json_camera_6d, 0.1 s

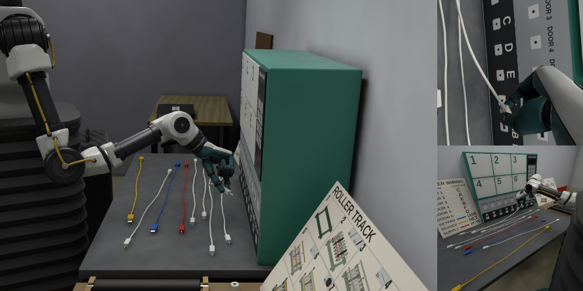R 15 118 1222, 31 95 -11, 71 -15 69, 1, tips 14 37 125, 15 60 127, 6 45 62, -10 43 56, -22 42 51. Base. Camera 1386, 2 -96 -28
{"arm": {"position": [0.015, 0.118, 1.222], "rotation": [-0.631, 0.290, 0.719, 0.712, -0.150, 0.686], "gripper": 0.001, "thumb": [0.014, 0.037, 0.125], "index": [0.015, 0.060, 0.127], "middle": [0.006, 0.045, 0.062], "ring": [-0.010, 0.043, 0.056], "little": [-0.022, 0.042, 0.051]}, "base": [0.000, 0.000, 0.000]}

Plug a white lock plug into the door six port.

{"arm": {"position": [0.008, 0.109, 1.215], "rotation": [-0.714, 0.333, 0.616, 0.588, -0.194, 0.786], "gripper": 0.000, "thumb": [0.016, 0.052, 0.120], "index": [0.018, 0.044, 0.122], "middle": [0.006, 0.045, 0.062], "ring": [-0.011, 0.043, 0.055], "little": [-0.021, 0.042, 0.051]}, "base": [0.000, 0.000, 0.000]}
